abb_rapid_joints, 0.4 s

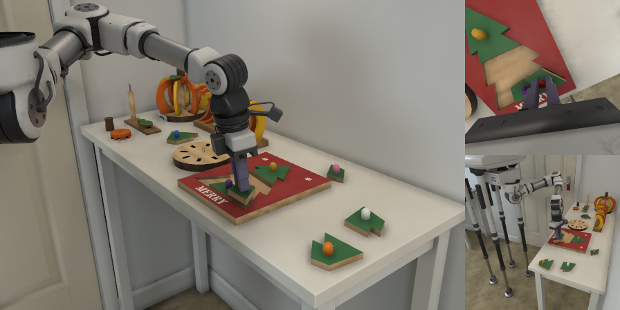R joints -64 103 95 129 89 74 120, 637 -3 53, 11 -1 -99, -9 -100 0, 14. Torso joints 608. Base. Camera 285 -759 450, 37 85 -38, 91 -42 -4
MoveAbsJ [-64.2,103.1,95.2,129.5,88.8,74.3,119.8], vmax, fine, tool0;
g_MoveTo 14.4;
Set_torso [607.9];
Set_base [0.0,0.0,0.0];

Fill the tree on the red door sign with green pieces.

MoveAbsJ [-63.7,102.3,96.8,129.4,90.5,73.6,119.8], vmax, fine, tool0;
g_MoveTo 0.0;
Set_base [-0.1,0.0,0.0];
